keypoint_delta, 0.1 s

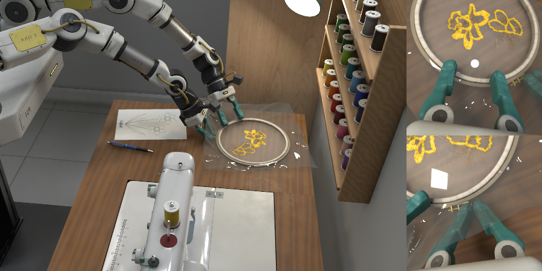R 48 902 1089, 53 83 -15, -27 0 -96, 0. L 115 892 1160, 43 70 -57, -80 0 -60, 46. Camera 917, 2 64 77, 100 -3 0

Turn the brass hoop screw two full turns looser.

R501502500500501501500501501 L500508500501502503494502497
